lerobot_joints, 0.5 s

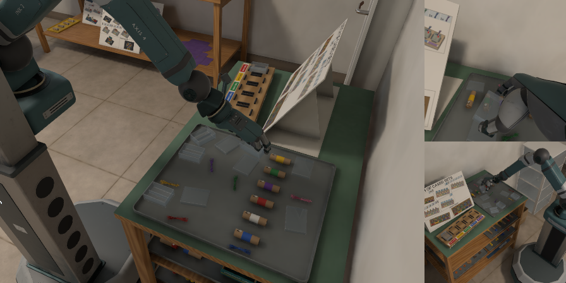R joints 82 42 101 -8 37, 178 -640 101, 39 -17 -91, -36 -93 3, 43, tips 15 6 124, 15 84 125, 6 43 68. Torso joints 627. Base. Camera -452 -772 694, 68 28 -68, 38 -93 0
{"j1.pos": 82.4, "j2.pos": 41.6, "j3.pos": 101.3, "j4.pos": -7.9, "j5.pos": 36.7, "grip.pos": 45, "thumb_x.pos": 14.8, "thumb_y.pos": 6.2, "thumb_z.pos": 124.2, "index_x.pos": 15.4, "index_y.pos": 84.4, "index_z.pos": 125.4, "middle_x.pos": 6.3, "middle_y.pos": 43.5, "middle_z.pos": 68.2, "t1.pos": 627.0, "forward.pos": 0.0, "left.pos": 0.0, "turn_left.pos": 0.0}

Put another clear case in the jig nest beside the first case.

{"j1.pos": 68.5, "j2.pos": 40.3, "j3.pos": 105.7, "j4.pos": -13.4, "j5.pos": 43.4, "grip.pos": 29, "thumb_x.pos": 16.8, "thumb_y.pos": 11.2, "thumb_z.pos": 124.2, "index_x.pos": 15.0, "index_y.pos": 79.6, "index_z.pos": 125.3, "middle_x.pos": 6.3, "middle_y.pos": 44.5, "middle_z.pos": 67.2, "t1.pos": 627.0, "forward.pos": 0.0, "left.pos": 0.0, "turn_left.pos": 0.0}
